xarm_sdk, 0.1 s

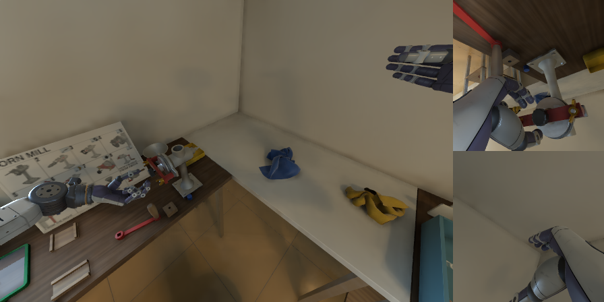R 483 -368 572, 64 77 -2, 77 -64 -4, 96, tips 15 -12 123, 21 106 124, 4 106 125, -13 107 122, -28 104 102. L 502 300 186, 63 -76 19, 12 34 93, 44, tips 14 -17 124, 23 -76 125, 6 -76 125, -10 -40 66, -21 -39 59. Head -2 40. Camera 135 -2 620, 76 -2 -64, -3 -100 0
right.set_servo_cartesian([483.3, -367.6, 571.8, -114.1, -87.2, -15.6])
right.set_gripper_position(850)
right.move_thumb(14.9, -12.0, 123.1)
right.move_index(21.1, 105.6, 124.2)
right.move_middle(3.9, 106.3, 125.3)
right.move_ring(-12.5, 106.7, 121.6)
right.move_little(-28.1, 104.4, 102.2)
left.set_servo_cartesian([502.4, 299.6, 186.3, 78.4, 17.8, 36.0])
left.set_gripper_position(389)
left.move_thumb(14.4, -17.1, 124.0)
left.move_index(23.3, -75.9, 124.9)
left.move_middle(5.9, -76.2, 125.2)
left.move_ring(-10.1, -40.1, 66.1)
left.move_little(-21.1, -39.3, 59.4)
head.move(-1.6, 40.1)

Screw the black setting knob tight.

right.set_servo_cartesian([483.2, -367.7, 571.8, -114.2, -87.2, -15.5])
left.set_servo_cartesian([501.1, 298.9, 188.4, 85.3, 25.5, 40.1])
left.move_thumb(14.5, -16.9, 124.0)
left.move_index(23.3, -76.1, 124.9)
left.move_middle(5.9, -76.4, 125.2)
left.move_little(-21.6, -39.5, 59.4)
